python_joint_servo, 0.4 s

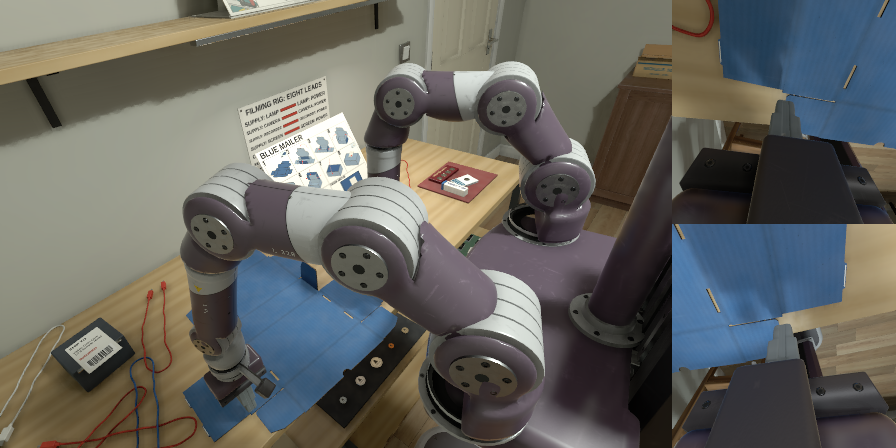R joints -15 37 40 102 2 1 25, 352 -112 52, 1 0 -100, -21 -98 0, 0. L joints 14 48 28 87 1 17 -27, 441 282 54, 0 -1 -100, -21 -98 1, 0. Torso joints 793. Base. Camera 24 469 751, 50 -64 -58, -82 -56 -9
right.servo_j([-0.256, 0.645, 0.699, 1.773, 0.029, 0.015, 0.438])
right.gripper.move(0.000)
left.servo_j([0.242, 0.836, 0.491, 1.524, 0.022, 0.292, -0.475])
left.gripper.move(0.000)
torso.move(0.793)
base.move(0.000, 0.000, 0.000)

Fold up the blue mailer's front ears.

right.servo_j([-0.243, 0.686, 0.731, 1.762, 0.008, -0.045, 0.455])
left.servo_j([0.276, 0.881, 0.506, 1.501, -0.005, 0.257, -0.483])
